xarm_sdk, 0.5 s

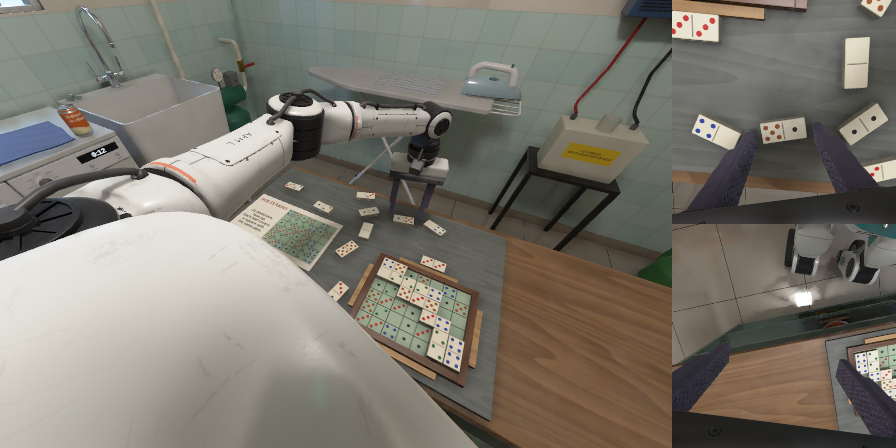R 322 -188 270, 0 0 -100, 0 100 0, 128. L 611 315 58, 0 0 -100, -55 83 0, 68. Base. Head 49 46. Camera 123 60 537, 46 52 -72, 75 -66 0
right.set_servo_cartesian([321.7, -188.2, 270.1, -180.0, 0.1, -180.0])
right.set_gripper_position(850)
left.set_servo_cartesian([611.1, 315.3, 58.0, 179.8, 0.0, -146.4])
left.set_gripper_position(454)
base.move(0.0, 0.0, 0.0)
head.move(48.7, 46.0)

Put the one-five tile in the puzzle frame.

right.set_servo_cartesian([322.0, -188.3, 270.7, -180.0, 0.1, -180.0])
left.set_servo_cartesian([611.3, 315.1, 41.5, 179.8, 0.2, -146.4])
head.move(48.6, 46.0)
